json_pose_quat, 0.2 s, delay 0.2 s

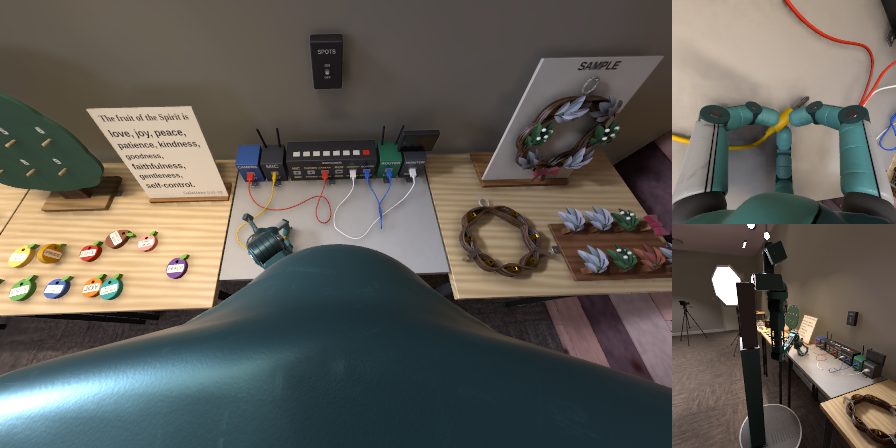R 381 177 7, 50 -24 -83, 0 -96 28, 14, tips 0 -15 137, 13 8 136, -13 8 137. Base. Head 1 64. Camera 91 1 717, 44 1 -90, 2 -100 0
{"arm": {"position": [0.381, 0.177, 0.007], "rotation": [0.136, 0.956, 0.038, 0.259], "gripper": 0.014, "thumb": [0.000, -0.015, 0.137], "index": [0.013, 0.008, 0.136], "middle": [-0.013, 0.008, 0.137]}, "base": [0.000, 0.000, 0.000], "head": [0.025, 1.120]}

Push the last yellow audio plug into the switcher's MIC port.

{"arm": {"position": [0.381, 0.177, 0.005], "rotation": [0.136, 0.955, 0.037, 0.259], "gripper": 0.000, "thumb": [0.000, -0.011, 0.134], "index": [0.008, 0.005, 0.133], "middle": [-0.008, 0.005, 0.134]}}
